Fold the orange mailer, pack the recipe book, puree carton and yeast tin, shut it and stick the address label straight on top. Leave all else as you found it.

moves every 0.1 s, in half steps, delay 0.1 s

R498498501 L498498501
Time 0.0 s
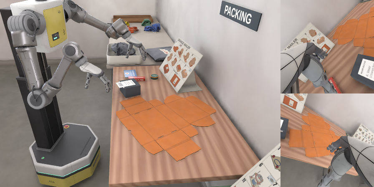C530 R445640506500600500598500480104t509490633i525612635m507613635r489613631e365656504 L495635603500600500402500520104t509510633i525388635m506387635r489387631e450613690

B500498501
B500492503
B501483505
B501474508
B501466510
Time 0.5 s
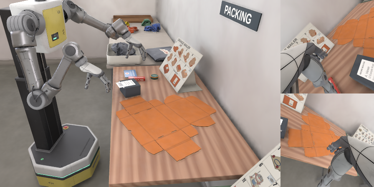C530 R445640504500600500598500481104t509490633i525612635m507613635r489613631e365656501 L494635601500600500402500519104t509510633i525388635m506387635r489387631e449613688

B502458513
B502451515
B503445518
B503439519
B504435520
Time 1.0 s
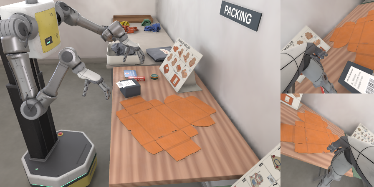C530 R446640485500600500599500486104t509490633i525612635m507613635r489613631e367656480 L490635585500600500401500514104t509510633i525388635m506387635r489387631e441613671

B503431522
B504427523
B504425523
B504425523
B504425524
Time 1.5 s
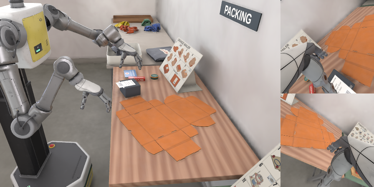C530 R450640457500600500600500494104t509490633i525612635m507613635r489613631e372656447 L486635560500600500400500506104t509510633i525388635m506387635r489387631e431613643

B504427523
B503429522
B503432521
B503436520
B503442518
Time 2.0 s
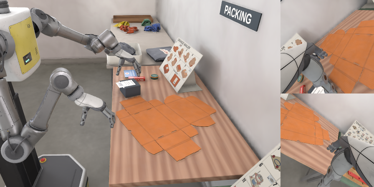C530 R457640427500600500600500503104t509490633i525612635m507613635r489613631e380656407 L484635533500600500400500497104t509510633i525388635m506387635r489387631e421613608

B503448517
B502454515
B502462512
B501470509
B501478507
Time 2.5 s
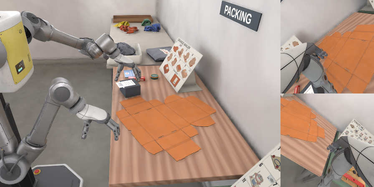C530 R462640410500600500600500508104t509490633i525612635m507613635r489613631e387656387 L484635517500600500400500492104t509510633i525388635m506387635r489387631e417613590

B500487504
hold
hold
hold
hold
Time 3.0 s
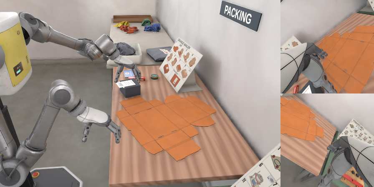C530 R463640409500600500600500509104t509490633i525612635m507613635r489613631e387656384 L484635516500600500400500492104t509510633i525388635m506387635r489387631e416613587

hold
hold
R497504499 L497504499
R498518501e500518500 L498518501e500518500
R498534501e503536501 L498536501e500536500
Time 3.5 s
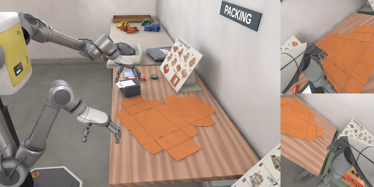C530 R463641408500600500600500509104t509490633i525612635m507613635r489613631e387656384 L484636516500600500400500492104t509510633i525388635m506387635r489387631e416614587

R498550501e498548501 L498550501e499548498
R500550500e496546500 L498550501e499548498
R497546499e497544499 L497546499e499546498
R496542500e502544499 L497540499e502544499
R497542499e503544501 L497540499e502544499
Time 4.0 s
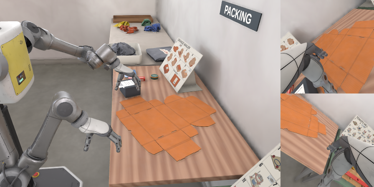C530 R463653409500600500600500509104t509490633i525612635m507613635r489613631e386667384 L484648516500600500400500492104t509510633i525388635m506387635r489387631e416624587

R498540501e505544502 L498538501e502542499
R498530501e516540501 L498530501e506538499
hold
hold
hold
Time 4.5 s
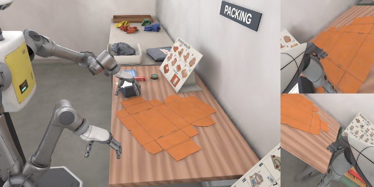C530 R463660409500600500600500509104t509490633i525612635m507613635r489613631e388677384 L484655516500600500400500492104t509510633i525388635m506387635r489387631e416634587

R497500499
hold
R503500501 L501502502500498500500
R520500510500496500500 L509508520501492502500
R542502520500494500500 L521516541501484502500
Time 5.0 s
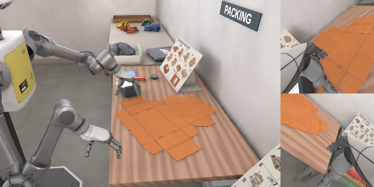C530 R463660409500600500600500509104t509490633i525612635m507613635r489613631e388676384 L484656516500600500400500491104t509510633i525388635m506387635r489387631e416634587

R568504532498490501500 L535526565500474504500
R588506541498486501500 L545534581501466506500
R596506545498484501500 L547536591501462506500
R598506544498486501500 L545536587503464505500
R596506545500486500500 L538530575502470504500e501496502
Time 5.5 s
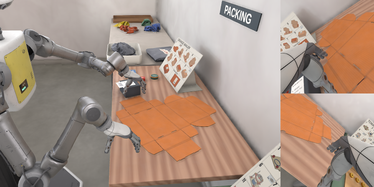C530 R486662419497600498598503521104t509490633i525612635m507613635r489613631e406671388 L496664537494600499408494462104t509510633i525388635m506387635r489387631e414635589

R596506545499486498500 L528522555504476503500e504494500
R596506545499484498500 L514510531503486501500
R596506545499484498500
R596506545499484498500 L498498501
R596504545499486498500
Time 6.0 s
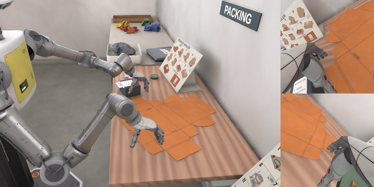C530 R512664431496600496594505534104t509490633i525612635m507613635r489613631e424661394 L500668544492600500412493452104t509510633i525388635m506387635r489387631e414634589

R598504544500486500500
R598506544499486498500
R598506544499486498500
R596506545499486498500
R596504543499484498500
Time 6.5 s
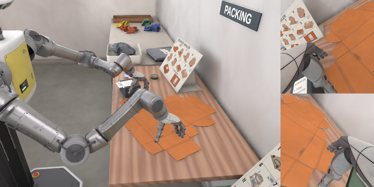C530 R535666441495600495589507544104t509490633i525612635m507613635r489613631e438649401 L500668545492600500412493452104t509510633i525388635m506387635r489387631e414634589

R593506543499484498500
R580502538499488498500
R559500527499492498500
R531500514500496496500
hold
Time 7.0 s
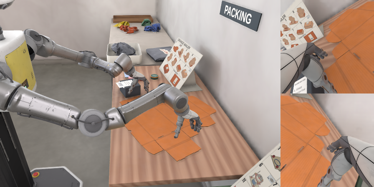C530 R555668450494600493584509553104t509490633i525612635m507613635r489613631e453627414 L500668545492600500412493452104t509510633i525388635m506387635r489387631e414634589

R498498496
hold
hold
hold
R495496498
L496496497
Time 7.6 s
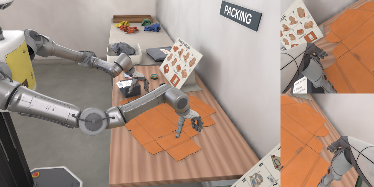C530 R556668450496600493584507553104t509490633i525612635m507613635r489613631e454626415 L500668545492600500412493452104t509510633i525388635m506387635r489387631e414634589

hold
R495498498
hold
hold
R498522496 L498522496
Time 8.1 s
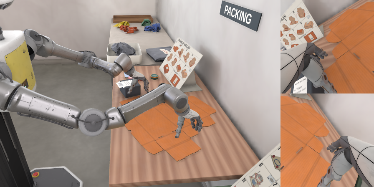C530 R555668450496600493584507553104t509490633i525612635m507613635r489613631e454627415 L500668544492600500412493452104t509510633i525388635m506387635r489387631e414634589

R497546495 L499546494
R497556495 L499556494
R498548496 L499546494
R496536497 L496536497
R495526498 L497528499
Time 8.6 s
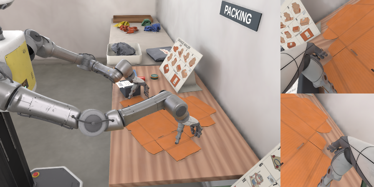C530 R556678449496600493584507553104t509490633i525612635m507613635r489613631e453628416 L500677544492600500412493452104t509510633i525388635m506387635r489387631e412638587

R496522500 L497522499
R497518499 L498520496
R497510499
L499502498
L497498499
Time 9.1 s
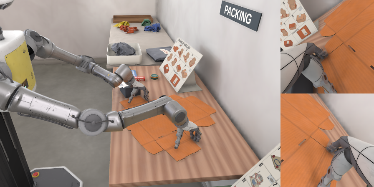C530 R556684449496600493584507553104t509490633i525612635m507613635r489613631e452629418 L500684543492600500412493452104t509510633i525388635m506387635r489387631e411641586

R495498498
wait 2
R496498497 L499500498
R496500497 L499502498
L497502499
R496500500
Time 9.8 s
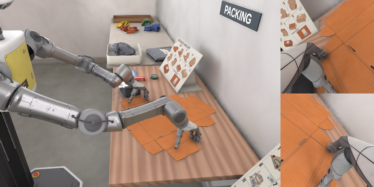C530 R556684449496600493584507553104t509490633i525612635m507613635r489613631e452629418 L500684543493600500412494452104t509510633i525388635m506388635r489387631e411641586

hold
hold
hold
B494493499
B485481498
B475467498
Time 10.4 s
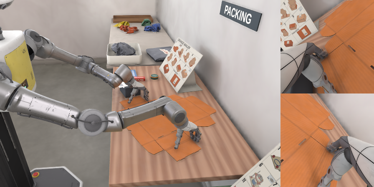C530 R555684448497600493584507553104t509490633i525612635m507615635r489613631e450629414 L499684543493600500412494452104t509510633i525387635m505385634r489387631e408641583

R491500485501500502500 B469459497
Rm499496501 Lm501505502 B467457496
Lm501504501 B471462496
Rm499496501 Lm500501500 B479472498
Rm500497501 B489486499
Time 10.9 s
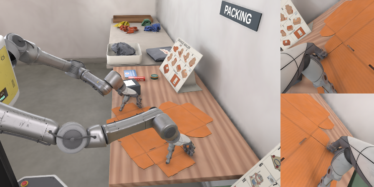C530 R542684425496600494585506553104t509490633i525613635m506613635r489613631e438629395 L487683520493600501412494453104t509510633i525387635m507388636r489387631e398641564

L503504507
hold
Lm500499500
Rm501502500
Rm501503500
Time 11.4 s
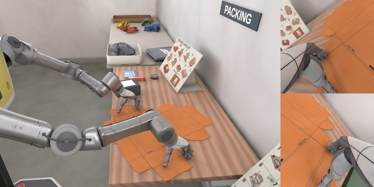C530 R540684422496600493585506552104t509490633i525613635m505609636r489613631e436628392 L485684517493600500412494454104t509510633i525389635m507389635r489387631e396641561

Rm501503500 Lm500498500
Rm501503500 Li500499500
hold
Rm501504499
hold
R491500495500500500500 L496500497500500500500i500498499
R477502489500502500500m501503500 L489502496500504500500
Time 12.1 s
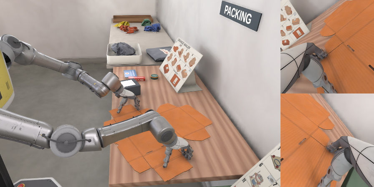C530 R540684422496600494585506552104t509490633i525613635m507612635r489613631e436629392 L485684517493600500412494454104t509510633i525388635m507387635r489387631e396641561

R456502477499508503500 L481504493499508503500
R428502463499514503500m500499501 L475504490499514503500
R405502454499520503500 L474504488499520503500
R397502451501522502500m499496501 L474504488499522503500m500503501
R399502455499522503500 L474504486499522503500i500498499
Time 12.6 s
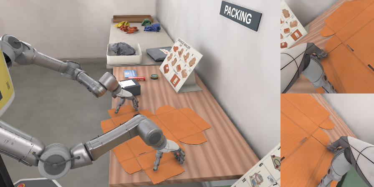C530 R527684416496600494589506545104t509490633i525613635m507617635r489613631e424646381 L482684516494600501408494462104t509510633i525388635m506385635r489387631e393641563

R399502459499522503500m499496501 L474504486499522503500m500503501
R399502459499522503500 L475504485499522503500m500504501
R400502461500522504500m500496501 L477504484500522504500
R402502464500522504500 L481504483500522504500i501497499m500504501
R403502468500522504500m500497500 L483504482499522503500m501504501
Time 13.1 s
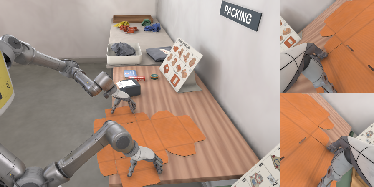C530 R499684405496600496597505525104t509490633i525613635m506613636r489613631e400666371 L476684512494600503402494481104t509510633i524389635m506386635r489387631e389640568

R411502471498520505500 L483504483499520503500
R427502477497516504500 L486504484499518503500i502498499m501504500
R450502484499510503500 L492504488499512503500m501504500
R481498491 L501500493499506503500
R500488496500502504500 L505490497
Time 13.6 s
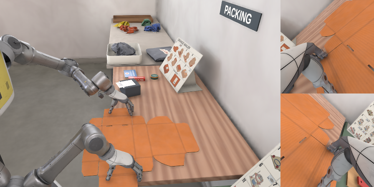C530 R482684400495600496599505512104t509490633i525613635m506612635r489613631e388673370 L474684509494600503400495495104t509510633i525388635m506388635r489387631e388639569

R508470498i500499500 L507472497e520478504
R504460498m500501500 L504460498i501495498m500498500e519474507
R500470500 L500470500i500497499m500497500e512484503
Rm500502500 Li499497499
R497498499
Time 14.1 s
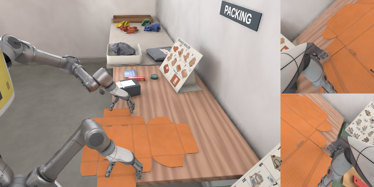C530 R483678400493600496599507511104t509490633i525612635m506612636r489613631e392671370 L475678509493600503400493495104t509510633i526390636m507388635r489387631e391635570

hold
hold
hold
R499500498
hold
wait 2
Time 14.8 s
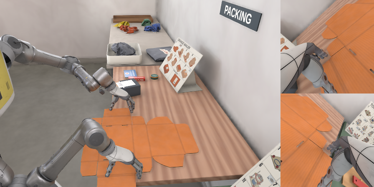C530 R483679399493600496599507511104t509490633i525612635m506613636r489613631e392671370 L475678509493600503400493496104t509510633i524389635m507387635r489387631e391635570

R503498525501496497500 L484496490499502494500t500499501i500499500m500501500r500501500
R508498554502492495500 L469496477500502487500t501496501m500502500r500502500
R513498584504490494500e523490520 L453496467501502478500t500498501i500501500m499500500r500504500
R517498602504486494500e532484516 L443496458500502471500t500490502i500505501m500502500r500505500
R519500611504484494500e539478513 L439496454499502470500t500502500i500501500m500501500r500501500
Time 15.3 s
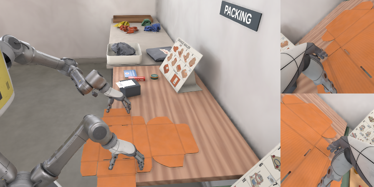C530 R486678412496600497599504517104t509490633i525612635m506613636r489613631e394670374 L469678504505600503400505497101t509507634i524390635m506388635r489390631e387639571

R518500613506484493500e539478517 L438498452499502470500t500500499i500503500m500505500r500503500
R519500615507484492500e543474517 L438496452501502469500t500499499i500503500m500505500r500505500
R517504607507486492500e540474519 L436498453501502469500i500504500m500505500
R511526575504490494500e518488516 L436498453499502470500t501495500i500504500m500505500r500505500
R504550538503494496500 L436498453498502468500t501495500m500505500r500505500
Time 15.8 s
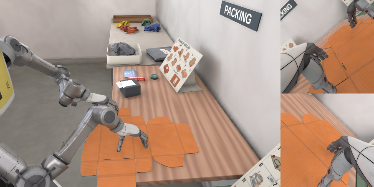C530 R491680440502600500595498530104t509490633i525612635m506613636r489613631e405664378 L454677493532595503405532498091t510502634i524396636m506395635r489396631e373651568

R501554511 L438498452500502467500t501495500i500503500m500505500r500505500
R500542500 L438500452501502469500t501495500i501503500m500505500r500505500
R496540497 L440502453501502469500t501495500i501503500m500505500r500504500e450536473
L443504454499502470500t501495500i500504500m500505500r500505500e453530476
Rt500503501 L445504453499502470500t501495500m500505500r500504500e455528475
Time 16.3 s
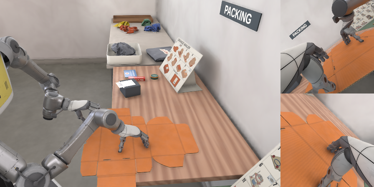C530 R492685443504600500595496532104t508487632i525612635m505611634r489613631e405664380 L438675480560580501420560499075t511494634i525401636m506403635r489404631e356664560

Rm502502501 L447504454499502470500t501495500i500504500m500505500r500505500e457526474
Rt501505501 L455514457501502469500t501496500i500503500m500505500r500504500e467522476
Rt501505502m502503502 L469530462501504469500t501495500i500504500m500505500r500504500e477518480
Rt501506502m502504502 L488550466499504470500t501496500i500503500m500505500r500504500e495514480
L510560473500504471500i500504500
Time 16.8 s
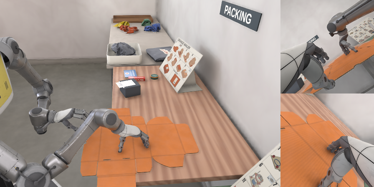C530 R492685443504600500595496532104t508487632i525612635m506611635r489613631e405664380 L428680470580560500440580500062t512487634i525407636m506411635r489411631e348669553

Rt501507502m503504502 L542546487500502480500t500498500i500504500
L565522498t500498501i500504500m500502500r500502500
Rt501507502 L550482503i500504500
Rm503504501 L521452501501500506500t500497500i500505500m500503500r500503500e515494508
Rt501508502m503505501 L510434502501500511500m500503500e513492509
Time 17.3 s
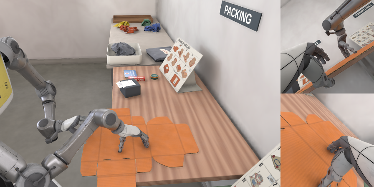C530 R492685443504600500595496531104t508487632i525612635m506611635r489613631e404664380 L438683468585553499447585500055t513485635i525412636m506414635r489414631e354670551

Rt501509503 L521432501501500515500t500492498i500504499m500502499r500504500e518494505
R496540497m503505501 L535438504501500515500t502476496i499510499m500505499e526494499
Rt501510503 L546446505501500515500t503468494i499513498m500506498e538494496
Rm503506501 L560460505501500515500t504460489i499517497m500509498e548492495
L566472504501500515500t503466489i499512497e552490493
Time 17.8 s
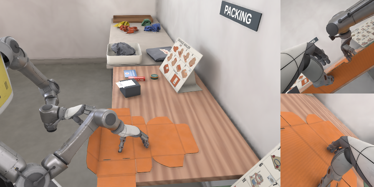C530 R492685443504600500595496531104t509488632i525612635m506612636r489613631e404664380 L445669469577564499436577501035t514475633i524426634m506421634r489418631e360668551

Rt501510503 L571486504501500515500t502472491i500510498m500509499r500501500e550488494
Rt501510503 L571504506499500516500t499491498i500503500r500505500e548486493
Rm502505500 L569526505500500518500t495526509i502489504m500498503r500506500e541488494
Rt501510503 L562538504500500520500t495526509i501490503r500506500e537488494
L554548506501500522500r500503500e530490493
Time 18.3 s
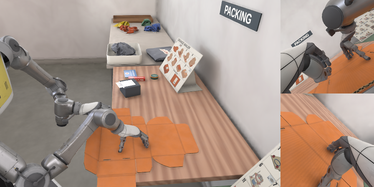C530 R492685443505600500595496531104t509489633i525612635m507613636r489613631e404665380 L462670470567574499426567501016t517461632i524430635m506428634r489423631e372665550

Rt501511503 L543552506499500522500i500498500e525492493
L526538503t500502500i500499500
L508512503m500501500
Rt502512503 L493488508500500496500m500499500r500499500
L479470516501500488500t500501500i500499500
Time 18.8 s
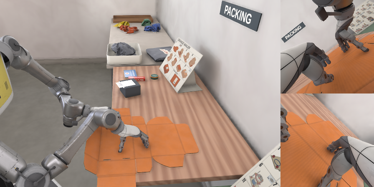C530 R492685443504600500595496531104t509489633i525612635m507613635r489613631e404664380 L468677471559581499419559501032t515474634i525425635m506425636r489425631e377663549

L463460529500498482500t500501500r500498500
L446458536501500478500t500501500i500499500e448494544
Rt502513503 L434466542501500478500t500503500i500497500m500497500r500497500e438490551
L427478541500500480500t500501500i500499500m500499500r500499500e429488551
L420494537499500483500t499504500i500496500m500496500r500497500e421492544
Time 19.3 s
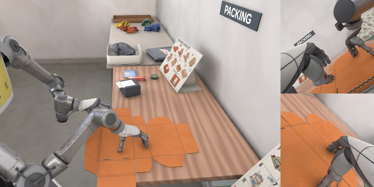C530 R492685443504600500595496531104t509489632i525612635m507613635r489613631e405664380 L454667481572569499431572501037t514476634i525423635m506422636r489422631e363662560

Rt502514504m501504500 L417506530499500485500r500497500e417490539
L405506529i500497500e415486540
L401504529503502501500t500501500i500499500m500500499r499500500e417474544
L417524521506510513500t499503500i500497500m500497500r500498500e438466547
Rt502514504 L442550508509518524500t500501500i500499500m500499500r500499500
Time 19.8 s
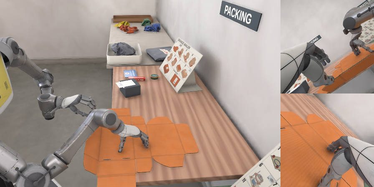C530 R492685443504600500595497531104t509490633i525612635m506614635r489613631e405664380 L431668488575566498434575504043t514479634i525419635m506420635r488419631e344656571

Rm502503501 L459568502512524530500t499504500i500496500m500496500r500496500
L466568498513524532500t500501500i500499500m500499500r500499500
Rm502502501 L473560499511520528500t499504500i500497500m500496500r500496500e505468529
L481544498508514521500i500498500e509476520
Rm502502501 L491524500503508512500
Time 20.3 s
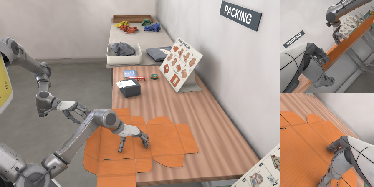C530 R492685443504600500595497531104t509490633i525612635m506614635r489613631e405664380 L422683488558581494421558522050t513482634i525416635m506416635r489415631e342650578

Rm502502502
hold
L504502498
Rm502501501 L504500498
Rm502501501 L506494489497496495500
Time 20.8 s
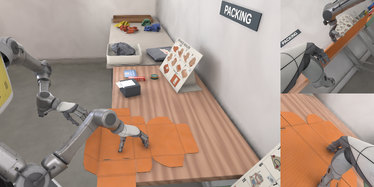C530 R492685443504600500595496531104t509489633i525612635m506614635r489613631e404664380 L421685488555583493420555524053t513484634i525415635m506414635r489414631e342648579

Rt502515503 L506484480496492486500t500499500i500501500m500501500r500501500
L507476468492486477500
L510470460491482471500m500502500r500502500
L510468456490482469500t500499500
Rt502516504 L512468455490482469500e502558433
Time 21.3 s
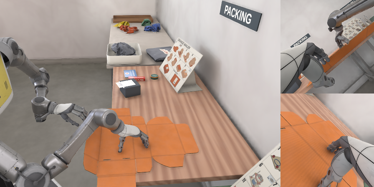C530 R492685443504600500595497531104t509489633i525612635m506614635r489613631e405664380 L422679481569572495429569513051t513483634i525416635m506416635r489415631e339657571

Rm502500502 L526474457490484474500i500501500
L545482459493488481500
Rt502516504 L562492467496494491500
L570498474498498496500t500498500i500501500m500501500r500501500
L567494482499500503500t500495500i500502500e551508476
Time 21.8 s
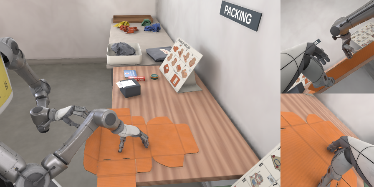C530 R492685443504600500595496531104t509490633i525612635m506614636r489613631e404664380 L434673471581559499441581501050t513482634i525416635m506416635r489416631e346670553

L558484488501500506500t500498500i500501500m500501500r500501500e550504483
Rm502500501 L554474497500500509500t500496500i500502500m500502500r500503500
Rm502499501 L554470501501500511500t501488498i499507499m500505499r500507500
L557476504500502513500t502475494i499514497m500508498
L560484505500502513500t502473493i499514497m500507498
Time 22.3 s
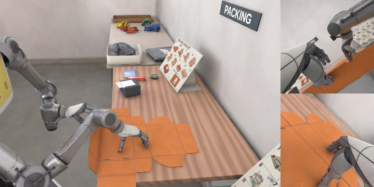C530 R492685443504600500595496531104t509490633i525612635m506613635r489613631e404664380 L448667470576565499435576501035t514474634i524425634m506422634r489422631e358670549

Rt502516503 L562494504500500513500t501480494i500508498m500504499e548490495
L562502504501498513500t500489497i500503500m500504500r500501500e550488494
L562516504501500513500t497515504i501492503m500499502e544488495
L557526504501500515500t497516505i501492503m500498502r500501500e537490494
L551538505500500518500m500498501e531492494
